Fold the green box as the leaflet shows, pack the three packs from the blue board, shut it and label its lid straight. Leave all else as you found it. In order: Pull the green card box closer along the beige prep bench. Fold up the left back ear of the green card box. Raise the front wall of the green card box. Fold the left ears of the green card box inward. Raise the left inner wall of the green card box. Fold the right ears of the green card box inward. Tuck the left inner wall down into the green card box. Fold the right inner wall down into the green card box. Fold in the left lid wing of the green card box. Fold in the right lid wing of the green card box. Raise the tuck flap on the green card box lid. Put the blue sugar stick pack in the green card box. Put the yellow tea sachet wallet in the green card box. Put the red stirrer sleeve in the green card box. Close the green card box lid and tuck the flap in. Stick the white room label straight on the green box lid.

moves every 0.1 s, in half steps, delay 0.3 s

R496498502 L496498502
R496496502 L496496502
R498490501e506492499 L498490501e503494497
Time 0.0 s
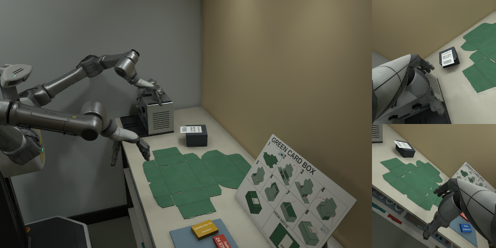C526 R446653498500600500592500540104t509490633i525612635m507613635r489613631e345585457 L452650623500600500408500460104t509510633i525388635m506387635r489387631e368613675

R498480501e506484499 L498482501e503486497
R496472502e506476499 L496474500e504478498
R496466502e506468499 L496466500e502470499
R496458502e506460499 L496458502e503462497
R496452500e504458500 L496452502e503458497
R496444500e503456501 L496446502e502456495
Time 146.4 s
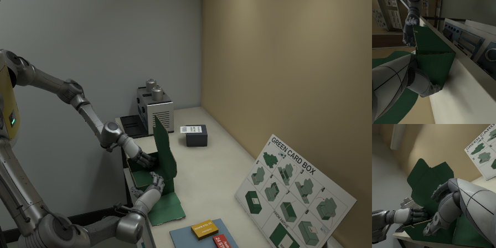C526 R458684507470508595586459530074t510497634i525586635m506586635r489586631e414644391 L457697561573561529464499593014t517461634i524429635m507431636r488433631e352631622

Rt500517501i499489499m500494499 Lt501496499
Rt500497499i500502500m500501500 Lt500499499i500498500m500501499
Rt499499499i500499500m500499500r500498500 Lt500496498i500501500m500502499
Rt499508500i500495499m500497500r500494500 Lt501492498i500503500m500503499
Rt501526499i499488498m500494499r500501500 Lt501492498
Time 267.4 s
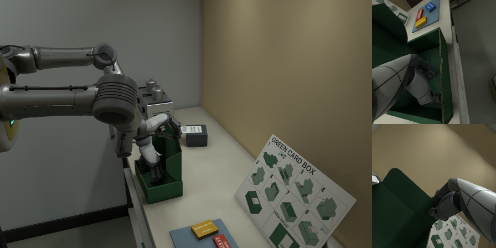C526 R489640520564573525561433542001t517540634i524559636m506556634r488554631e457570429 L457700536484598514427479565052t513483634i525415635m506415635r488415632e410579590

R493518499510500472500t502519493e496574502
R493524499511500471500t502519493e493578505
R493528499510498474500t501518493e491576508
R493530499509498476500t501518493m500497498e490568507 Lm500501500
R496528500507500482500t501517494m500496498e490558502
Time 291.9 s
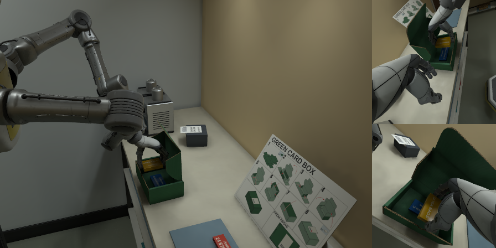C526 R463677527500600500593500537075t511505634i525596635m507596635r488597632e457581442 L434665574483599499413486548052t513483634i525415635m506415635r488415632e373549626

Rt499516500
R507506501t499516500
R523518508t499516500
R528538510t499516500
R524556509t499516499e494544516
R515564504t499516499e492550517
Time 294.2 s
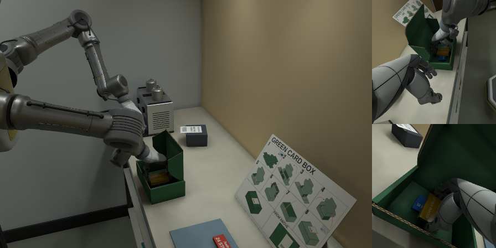C526 R469694529500600500593500537080t511503633i525598635m507598635r488598631e455595445 L434665574483599499413486548052t513483634i525415635m506415635r488415632e373549626

R458426468t500499500m500502500e508446473
R439448445e505462461
R430472428m500499500e501486447
R448488414e498492435
R484494402498502501500e494490415
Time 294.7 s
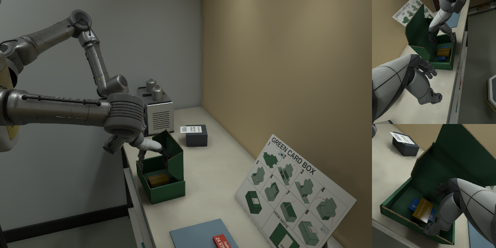C526 R462677523500600501593499537091t510498634i525604635m507605635r488604632e457581438 L434665574483599498413486548052t513483634i525415635m506415635r488415632e373549626

R514496396e489486403
R533498394e483476401
R543498397e476474399
R549496401e472472405
R553496405e470470415
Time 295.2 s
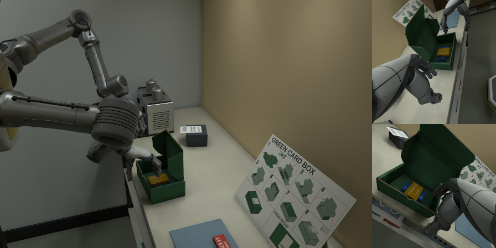C526 R459675498500600500593500536090t510498634i525604635m507604635r488604632e455578416 L435665574483599499413486548052t513483634i525415635m506415635r488415632e373549626

R560496411500502500500e468476427
R569496418e470476437
R577496426500502500500e475478452
R582496432e480480465
R586496437500502500500e488488481
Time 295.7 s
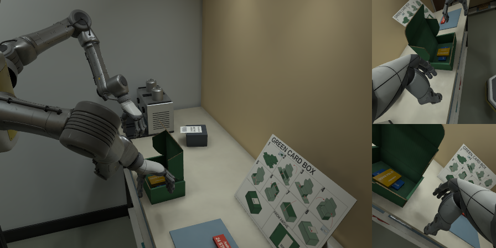C526 R475674474500600500593500536090t510498634i525604635m507604635r488604632e447571393 L434665574483599499413486548052t513483634i525415635m506415635r488415632e373549626

R589494440e493488488
R590494442e495492493
R590494442501502497500e502498504
R588496442
R588492442499502498500
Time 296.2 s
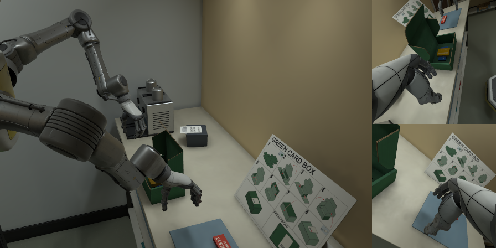C526 R499674457499600500594501535090t510498634i525604635m507604635r488604632e443567387 L435665574483599499413486548052t513483634i525415635m506415635r488415632e373549626

R586496441
R585502444499502498500
R582516447
R560530461
R531540480
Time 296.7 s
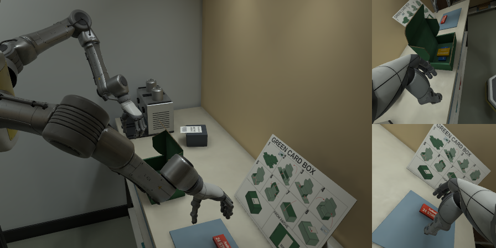C526 R523674442499600500594501534090t510498634i525604635m507604635r488604632e445567390 L435665574483599499413486548052t513483634i525415635m506415635r488415632e373549626

R506536493499502498500
hold
R496502500
hold
hold
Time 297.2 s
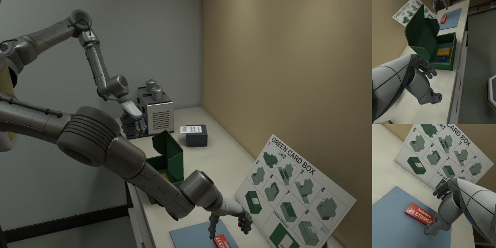C526 R532682437499600500594501533090t510498634i525604635m507604635r488604632e448575394 L435665574483599499413486548052t513483634i525415635m506415635r488415632e373549626

hold
hold
R495496504
hold
hold
hold
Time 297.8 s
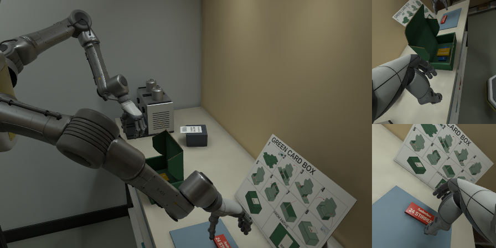C526 R532682437500600500594500533090t510498634i525604635m507604635r488604632e447575394 L435665574483599499413486548052t513483634i525415635m506415635r488415632e373549626

R497514499t500503500i500497500m500498500r500499500
R498532496t501506500i500493500m500495500r500496500
R498550494500502500500t501509500i500490500m500492500r500492500
R498558496t502510500i500490500m500490500r500490500
R498556496t501506500m500490500r500490500
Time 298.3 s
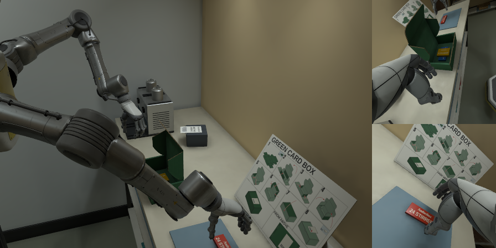C526 R532684437500600500594500533087t510500634i525602635m507603635r488603632e448579394 L434665574483599499413486548052t513483634i525415635m506415635r488415632e373549626

R497548499t501505500i500495500m500495500r500496500
R496534500t500501500i500498500m499500500r500496500
R496522502t500506500i500496500m500499500
R497510499t500501500i500499500r500499500
Rt500503500i500498500r500499500
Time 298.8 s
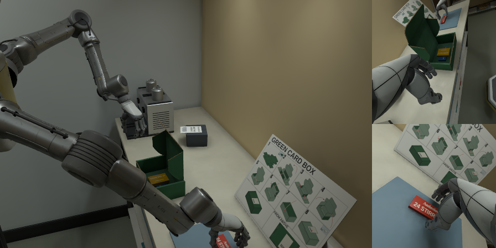C526 R532698436499600500595501532063t512511634i525590635m507590635r488591632e447592396 L435665574483599499413486548052t513483634i525415635m506415635r488415632e373549626

Rt500500501i500501500m500498500
hold
Rt500501500i500498500r500498500
Rt501504500i500495501m500495500r500495500
Rr500495500
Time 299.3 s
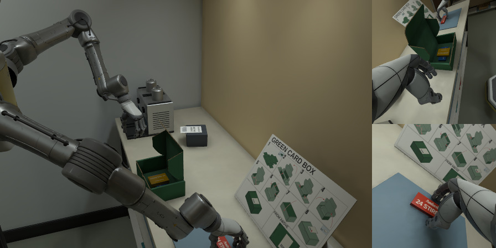C526 R532700436500600500595500532060t512514634i525588635m506590635r489589632e446594396 L435665574483599499413486548052t513483634i525415635m506415635r488415632e373549626

Rt501504500i500495500m500495500r500495500
Rt501504500i500494500m500495500r500495500
Rt501504500m500495500r500494500
Rt501504500i500494500m500495500r500494500
Rt501504500i500493499m500495500r500494500
Rt501504500i500493499m500495500r500494500
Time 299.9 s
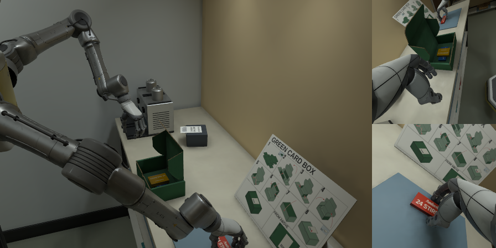C526 R532700436500600500595500532047t513519634i525582636m506582635r489581632e446594396 L435665574483599499413486548052t513483634i525415635m506415635r488415632e373549626

Rt500499500i500494500m500495500r500499500
Rt500499500i499500500m500495500
Rt500504500i500499500m500499500r500498499
Rt501511498i500497499m500500499
Rt502516497i500493498m500498499
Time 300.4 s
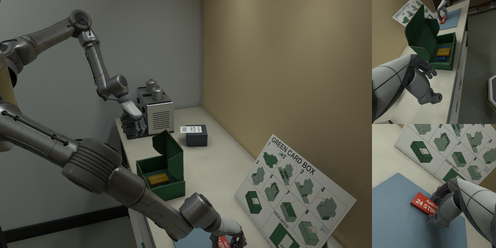C526 R532700436500600500595500532038t514521634i525575636m506575636r489575632e447594396 L435665574483599499413486548052t513483634i525415635m506415635r488415632e373549626

R498494501t502517497i499492498m500497499r500498499
R498476501t501515497i499491498m500495499r500497499
R494452502t501515497
R476430515t501515497r500498500e504430489
R453424531t501515497
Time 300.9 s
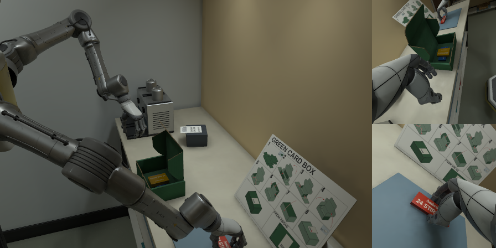C526 R532698436500600500595500532036t514524634i525575635m506575635r489575631e447592396 L435665574483599499413486548052t513483634i525415635m506415635r488415632e373549626

R430442545500498500500t501515497
R413466557t501515497r500497499
R407480562501498502500t501515497
R406482565501496502500t501515497e498482494
R404484565t501515497e503484501
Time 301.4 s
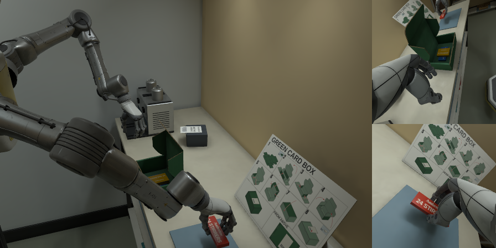C526 R519684445501600500595499533035t514524634i525575635m506575635r489575631e444578388 L434665574483599499413486548052t513483634i525415635m506415635r488415632e373549626

R405482567t501515497e504490509
R404484565499498503500t501515497e508494509
R408482564501496502500t501515497e509498516
R408484566t501515497e514502522
R411484571t501515497e520506535
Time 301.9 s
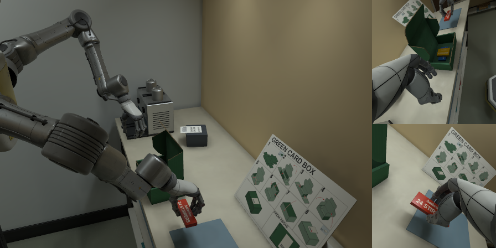C526 R494679461501600500594499534035t514524634i525575635m506575635r489574631e443574387 L435665574483599499413486548052t513483634i525415635m506415635r488415632e373549626

R418488577499498503500t501515497e528512549
R425490583t501515497e531516563
R431494588t501515497e534522575
R436496595500498500500t501515497e533524586
R442498597500496500500t501515497e530528596
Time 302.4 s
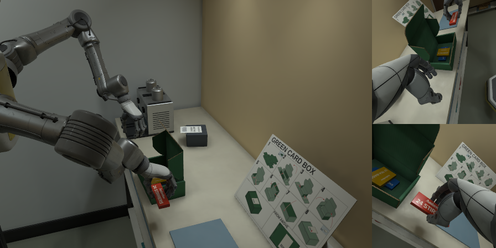C526 R472676481500600500593500536035t514524634i525575635m506575635r488574631e449577396 L435665574483599499413486548052t513483634i525415635m506415635r488415632e373549626

R450496600t501515497e526522602
R460504600t501515497e521526604
R480500600t501515497e515518600
R507502593500498500500t501515497e509510592
R529502583t501515497
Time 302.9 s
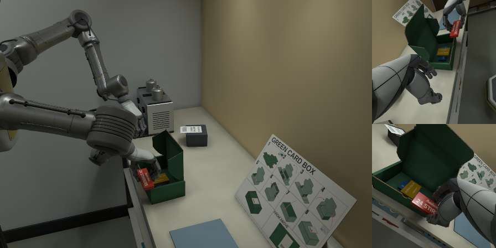C526 R458676507500600500593500538035t514524634i525575635m506575635r488574631e456583421 L434665574483599499413486548052t513483634i525415635m506415635r488415632e373549626

R535500566t501515497
R530500544t501515497
R518498521t501515497
Rt501515497
Rt501515497
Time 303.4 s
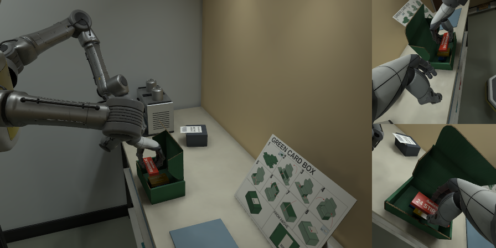C526 R464677527499600499592501538035t514524634i525575635m506575635r488574631e457585439 L435665574483599499413486548052t513483634i525415635m506415635r488415632e373549626

Rt501515497
Rt501515497
Rt501515497
R498498496t501515497
R499498494t501515497
Rt501515497
Rt501515497
